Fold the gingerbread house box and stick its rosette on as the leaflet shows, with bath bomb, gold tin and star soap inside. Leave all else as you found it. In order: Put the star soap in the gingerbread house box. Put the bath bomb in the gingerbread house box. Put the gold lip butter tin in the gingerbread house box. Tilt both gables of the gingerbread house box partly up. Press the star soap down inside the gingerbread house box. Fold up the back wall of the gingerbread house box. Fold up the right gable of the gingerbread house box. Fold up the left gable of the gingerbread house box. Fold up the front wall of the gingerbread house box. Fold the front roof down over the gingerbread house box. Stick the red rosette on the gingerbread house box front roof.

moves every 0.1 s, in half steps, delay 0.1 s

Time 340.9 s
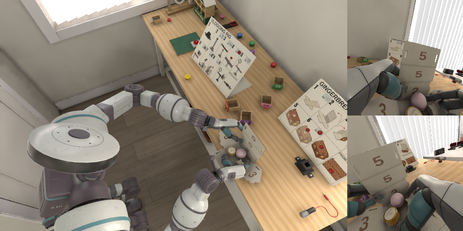C558 R558783352524565572595499470065t521500653i521616654m509554593e458818252 L563773374550564442414532460000t524434648i530416653m506421653e418771456

hold
hold
R499504503501500502500t500504500i500496500 L500506500
R500496500t500508500i500493500m500501500 L499508498501500497500
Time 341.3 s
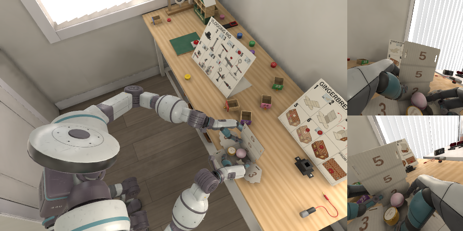C558 R558783352524565572595499470065t521500653i521616654m508554593e458818252 L563773374552563443415534460000t524434648i530416653m506422653e417773455

R501486502503498501500t500511500i500490500m500500499
R504474502504496502500t500510499i500490497 L500506500502500499500
R504466502t501510493i501489491
R502464499500498500500t502510488
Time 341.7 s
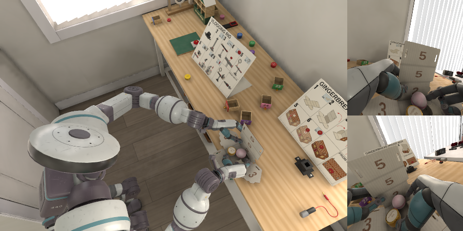C558 R558779353522564573596500472047t522511652i522603653m509554593e459818252 L563773374553563443415536461000t524434648i530416653m506422653e416774454

R500472493496488493500t500503494i501496492
R500482486490476488500t499500498i500498495e532478436
R501486476486470483500t500501496i500499498e532472414
R499488472487470480500t502504493i501497494e527472410
